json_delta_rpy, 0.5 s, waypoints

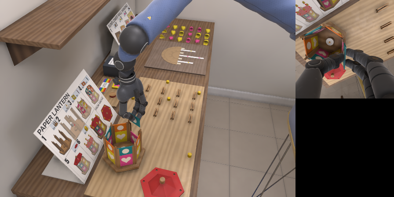R 786 35 1013, -10 -3 -99, -52 -85 8, 0, tips 0 -11 176, 15 9 178, -15 10 178. Base. Camera 551 764 1742, 18 -75 -64, -97 -25 1

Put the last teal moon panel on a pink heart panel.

{"arm": {"position": {"x": 1.7, "y": -0.2, "z": -21.1}, "rotation": {"roll": 0.2, "pitch": -0.4, "yaw": -0.5}, "thumb": {"thumb_x": 0.0, "thumb_y": 12.7, "thumb_z": -5.8}, "index": {"index_x": 0.0, "index_y": -10.7, "index_z": -4.7}, "middle": {"middle_x": 0.0, "middle_y": -10.7, "middle_z": -4.7}}}
